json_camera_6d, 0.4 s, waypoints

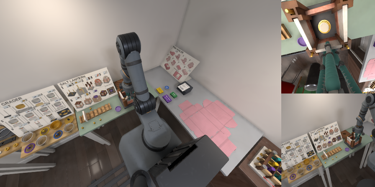R -94 39 861, -1 59 81, 49 -70 52, 20. Base. Camera 839, 0 -59 -81
{"arm": {"position": [-0.094, 0.039, 0.861], "rotation": [-0.872, -0.400, 0.284, 0.490, -0.699, 0.521], "gripper": 0.020}, "base": [0.000, 0.000, 0.000]}

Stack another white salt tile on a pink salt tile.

{"arm": {"position": [-0.095, 0.041, 0.864], "rotation": [-0.872, -0.400, 0.283, 0.490, -0.699, 0.521], "gripper": 0.030}, "base": [0.000, 0.000, 0.000]}
